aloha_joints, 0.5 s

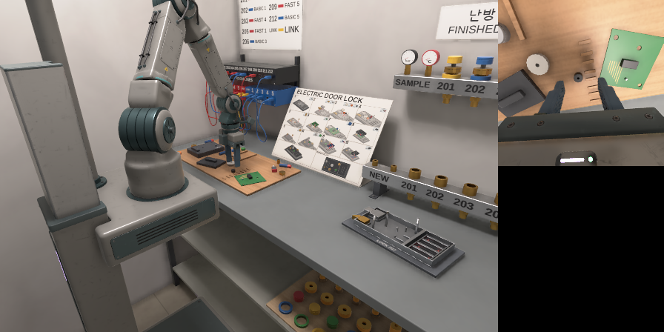R joints -39 34 -20 128 28 22 2, 420 145 57, 0 -1 -100, -11 -99 1, 51. Torso joints 544. Base. Camera -220 -750 511, 57 72 -40, 77 -64 -5
[-0.685, 0.586, -0.347, 2.235, 0.497, 0.392, 0.039, 0.47, 0.544, 0.000, 0.000, 0.000]

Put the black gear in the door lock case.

[-0.680, 0.601, -0.330, 2.231, 0.509, 0.378, 0.038, 0.47, 0.544, 0.000, 0.000, 0.000]
